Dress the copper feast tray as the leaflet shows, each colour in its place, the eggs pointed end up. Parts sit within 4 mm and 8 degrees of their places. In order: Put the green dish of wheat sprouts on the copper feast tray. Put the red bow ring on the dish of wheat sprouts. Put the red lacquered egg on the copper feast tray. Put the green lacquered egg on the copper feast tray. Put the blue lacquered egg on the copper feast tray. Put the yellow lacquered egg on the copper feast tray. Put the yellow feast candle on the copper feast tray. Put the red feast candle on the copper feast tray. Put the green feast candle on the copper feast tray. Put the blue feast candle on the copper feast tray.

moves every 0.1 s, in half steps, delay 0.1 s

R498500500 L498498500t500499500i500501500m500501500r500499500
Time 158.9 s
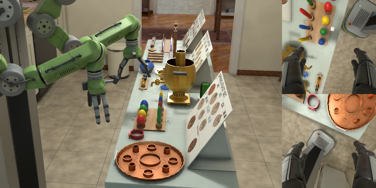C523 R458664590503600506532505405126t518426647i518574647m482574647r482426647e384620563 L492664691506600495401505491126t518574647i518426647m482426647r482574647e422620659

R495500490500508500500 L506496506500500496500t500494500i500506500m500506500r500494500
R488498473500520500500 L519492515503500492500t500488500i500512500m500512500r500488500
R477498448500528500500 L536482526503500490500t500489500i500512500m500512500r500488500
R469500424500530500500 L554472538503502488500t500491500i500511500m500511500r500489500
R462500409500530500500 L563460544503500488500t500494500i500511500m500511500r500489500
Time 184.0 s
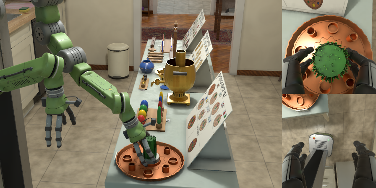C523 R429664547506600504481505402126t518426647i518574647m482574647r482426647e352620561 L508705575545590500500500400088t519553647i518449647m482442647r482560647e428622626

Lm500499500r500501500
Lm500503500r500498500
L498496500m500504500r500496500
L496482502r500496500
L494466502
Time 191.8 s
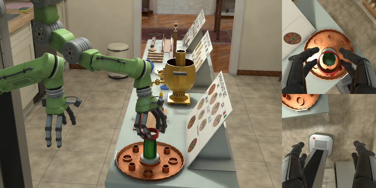C523 R429664547506600504481505402126t518426647i518574647m482574647r482426647e352620561 L512679572522595476425500434051t519534647i518466647m482463647r482537647e434614630

Lr500480496
Lm500521496
L498498502m500522496r500479496
hold
Lm500523495r500478495
hold
Lm500524495r500477495
hold
L498504502m500525495r500476495
L498512502500498500500
L498524500m500526494
L500536500r500475494
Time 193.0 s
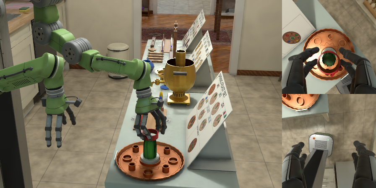C523 R429664547506600504481505402126t518426647i518574647m482574647r482426647e352620561 L512681572522595476426500433051t519534647i518466647m482463647r482537647e434614630

L500548502m500527494
L498554502r500474494
L498554500m500528494
L498554502m500528493r500473494
L498546502
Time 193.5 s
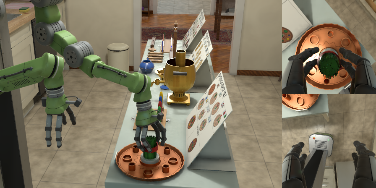C523 R429664547506600504481505402126t518426647i518574647m482574647r482426647e352620561 L512695572522595476426500433051t519534647i518466647m482463647r482537647e435618629

L498536502m500529493r500472493
L498524502
Lm500530493r500471493
Lm500530492
Lr500470493
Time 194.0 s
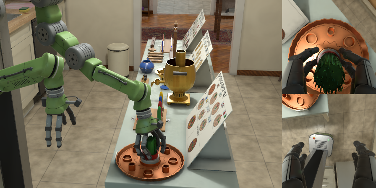C523 R429664547506600504481505402126t518426647i518574647m482574647r482426647e352620561 L512702572522595476426500433051t519534647i518466647m482464647r482537647e436619628

Lm500531492r500470492
Lt500506500i500494500m500525494r500475494
Lt500512500i500488500m500519496r500482496
Lt500516500i500483500m500512498r500489498
Lt500514500i500485500m500506500r500494500
Lm500503500r500497500
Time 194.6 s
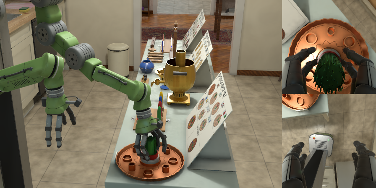C523 R429664547506600504481505402126t518426647i518574647m482574647r482426647e352620561 L512702572522595476426500433077t519547647i518454647m482463647r482538647e436619628

Lm500500501r500499501
Lm500497500r500502501
Li500499500m500495500r500504501
Lm500492500r500507500
Lm500489500r500511499
Lm500489500r500511499
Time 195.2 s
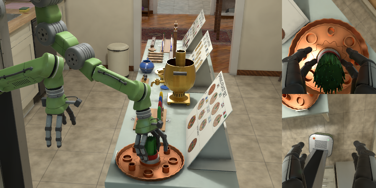C523 R429664547506600504481505402126t518426647i518574647m482574647r482426647e352620561 L512702572522595476426500433090t519553647i518447647m482458647r482542648e436619628

Lm500492499r500508499
hold
hold
hold
hold
L498490502
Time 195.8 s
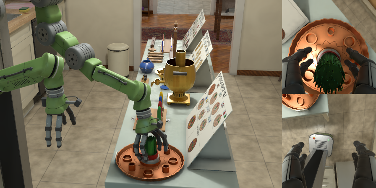C523 R429664547506600504481505402126t518426647i518574647m482574647r482426647e352620561 L512702572522595476426500433090t519553647i518447647m482447647r482553647e436619628

L496474504
L494458506
L491448507
L493438518500504500500
L494434534498510500500
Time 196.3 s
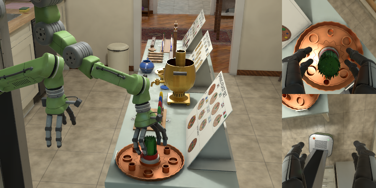C523 R429664547506600504481505402126t518426647i518574647m482574647r482426647e352620561 L511694573522594476426500433090t519553647i518447647m482447647r482553647e434618630

L494438558496514498500t500493500i500505500m500505500r500495500
L496448582496516498500t500487500i500511500m500511500r500489500
L495462600496516498500i500511500m500512500r500488500e469506546
L494474608496512498500i500512500m500512500r500488500e467510544
L492486612496510498500t500497500i500512500m500512500r500488500
